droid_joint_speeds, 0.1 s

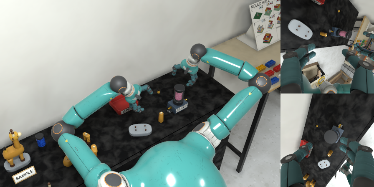R joints 76 128 -23 116 -65 80 3, 443 -405 223, 37 -4 -93, -83 -45 -32, 73, tips 0 -49 146, 12 41 147, -12 41 147. L joints 121 37 -46 107 -87 80 19, 412 -145 226, 6 -63 -78, 14 -76 63, 71, tips 0 49 146, 12 -39 147, -12 -39 147. Torso joints 326. Base. Camera -506 548 1299, 60 -44 -67, -58 -82 1

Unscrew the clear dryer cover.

[-0.93, -0.34, 0.91, -0.43, 0.04, 0.47, 1.73, 0.49, 0.000, -0.020, -0.005, 0.000, 0.000, 0.000, 0.000, 0.000, 0.000, 0.16, -0.41, -0.25, -0.32, -0.22, -0.06, 1.90, 0.53, 0.000, -0.026, 0.000, 0.000, 0.022, 0.000, 0.000, 0.022, 0.000, 0.000, 0.000, 0.000, 0.00]
